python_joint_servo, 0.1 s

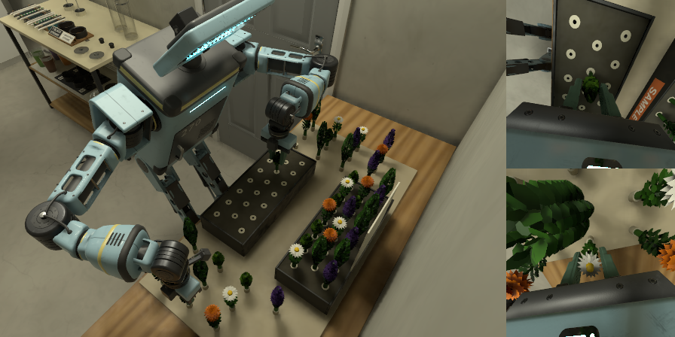R joints 91 75 -69 102 -96 90 -64, 454 -457 96, -1 0 -100, 100 1 -1, 33. L joints 112 27 -85 118 91 -95 1, 392 69 155, 0 1 -100, 100 0 0, 32. Torso joints 430. Base. Camera 827 -622 1014, -41 52 -75, 79 61 -1
right.servo_j([1.592, 1.301, -1.213, 1.776, -1.674, 1.574, -1.122])
right.gripper.move(0.033)
left.servo_j([1.959, 0.464, -1.476, 2.051, 1.587, -1.660, 0.020])
left.gripper.move(0.032)
torso.move(0.430)
base.move(0.000, 0.000, 0.000)

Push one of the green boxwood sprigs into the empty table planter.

right.gripper.move(0.030)
left.servo_j([1.955, 0.464, -1.479, 2.052, 1.582, -1.658, 0.019])
left.gripper.move(0.030)
